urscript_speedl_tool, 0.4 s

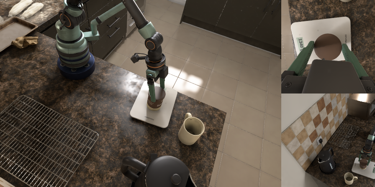R 124 603 467, 21 97 -12, -51 0 -86, 70. Camera 1628, 7 80 60, 100 -9 0

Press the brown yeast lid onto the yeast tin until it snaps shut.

speedl(in_tool([0.004, 0.000, -0.009, 0.00, 0.01, 0.00]), a=5)
rq_move(0)
